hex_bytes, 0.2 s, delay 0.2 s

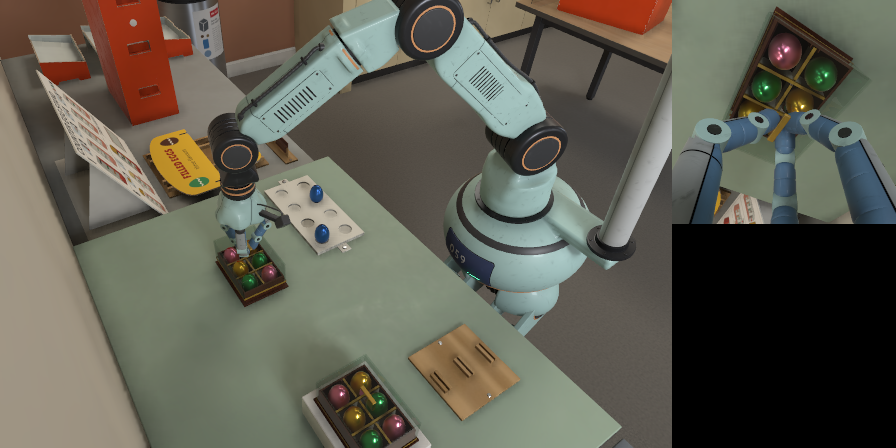R -158 714 709, -2 100 7, -84 2 -54, 3, tips 0 -13 146, 7 5 146, -5 4 146. Base. Camera 800, 2 68 74, 100 -3 0

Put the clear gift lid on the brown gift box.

800802810800800800FFF80079883185783F8337A184C83B800800800
